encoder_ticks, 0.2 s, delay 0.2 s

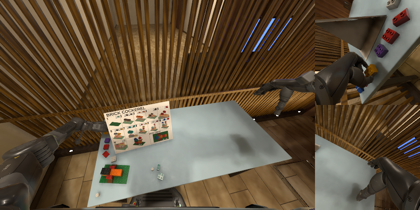R joints 32 101 -22 110 -88 60 -162, 395 -469 444, 0 0 -100, 100 0 0, 96, tips 15 -12 123, 21 106 124, 4 106 125, -13 107 122, -28 104 102. L joints 46 43 -72 35 136 -55 -140, 503 403 23, 41 1 -91, -1 100 0, 13, tips 15 -27 124, 15 -67 125, 6 -43 71, -10 -40 62, -21 -40 56. Torso joints 385. Base. Head 0 46. Camera 72 -1 759, 69 0 -72, 0 -100 0
2407,3202,1796,3302,1045,2734,204,96,15,-12,123,21,106,124,4,106,125,-13,107,122,-28,104,102,2569,2542,1232,2442,3592,1418,451,13,15,-27,124,15,-67,125,6,-43,71,-10,-40,62,-21,-40,56,385,0,0,2048,2048,2570

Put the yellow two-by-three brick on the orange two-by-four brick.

2407,3203,1794,3302,1045,2733,204,96,15,-12,123,21,106,124,4,106,125,-13,107,122,-28,104,102,2584,2656,1185,2618,3584,1423,485,0,16,-42,120,18,-51,121,6,-43,66,-10,-40,58,-21,-40,53,386,0,0,2048,2047,2570
